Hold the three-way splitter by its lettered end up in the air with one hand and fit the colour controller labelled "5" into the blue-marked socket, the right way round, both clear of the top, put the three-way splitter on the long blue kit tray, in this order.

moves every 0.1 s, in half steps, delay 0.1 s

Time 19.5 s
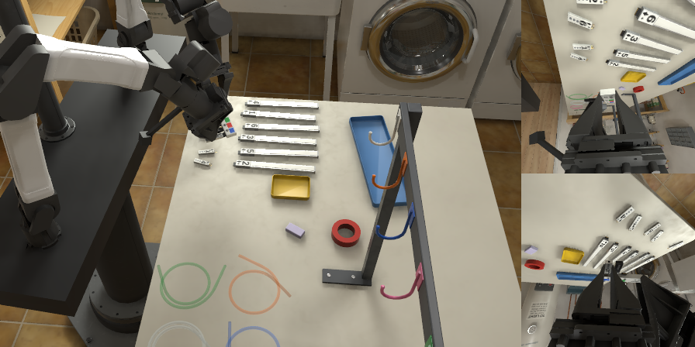C550 R475717455547583529463489592011 L479714475531577445592491539023

R496504501498500500503
hold
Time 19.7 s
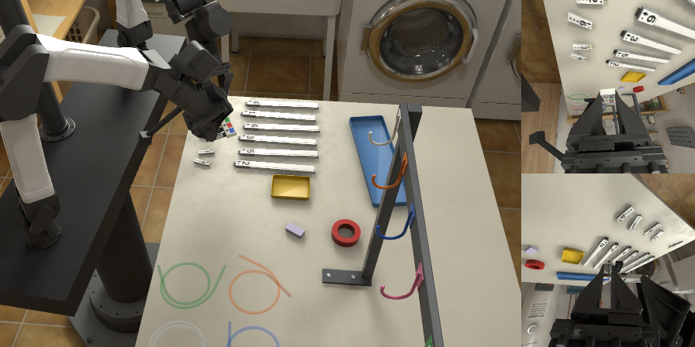C550 R475717455547584529463489592021 L478715475531577445592491539023

R498502500
hold
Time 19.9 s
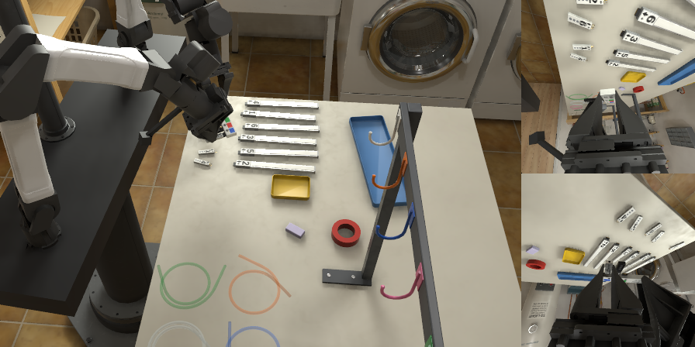C550 R475717454547584528463490592014 L479715475531577445592491539023

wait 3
R490486494
R482470484500502502500
